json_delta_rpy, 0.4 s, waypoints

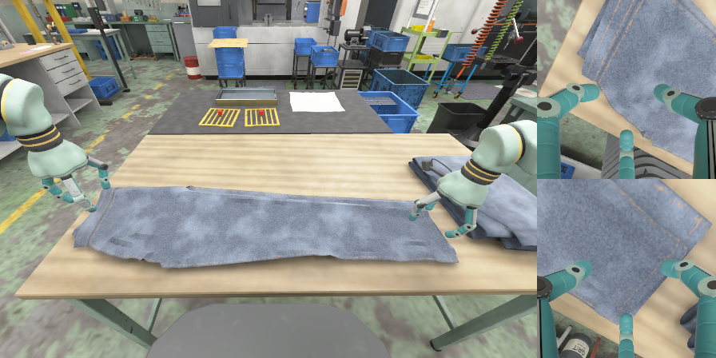R 472 -438 58, 0 15 -99, 1 -99 -15, 86, tips 0 -51 147, 44 25 147, -44 25 147. L 475 442 139, 0 -1 -100, 92 -38 1, 70, tips 0 43 147, 37 -21 147, -37 -21 147. Base. Head 0 41. Camera 109 0 518, 75 0 -66, 0 -100 0

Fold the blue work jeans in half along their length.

{"right": {"position": {"x": -1.8, "y": -2.5, "z": -0.2}, "rotation": {"roll": 0.2, "pitch": 0.1, "yaw": -0.2}, "thumb": {"thumb_x": 0.0, "thumb_y": -0.1, "thumb_z": 0.0}, "index": {"index_x": -0.7, "index_y": -0.2, "index_z": 0.0}, "middle": {"middle_x": 0.0, "middle_y": -0.1, "middle_z": 0.1}}, "left": {"position": {"x": -3.7, "y": 7.4, "z": 0.1}, "rotation": {"roll": 0.1, "pitch": 0.1, "yaw": -0.1}, "thumb": {"thumb_x": 0.0, "thumb_y": -0.7, "thumb_z": -0.5}, "index": {"index_x": 0.2, "index_y": 0.0, "index_z": 0.0}, "middle": {"middle_x": -0.3, "middle_y": 0.3, "middle_z": 0.0}}}
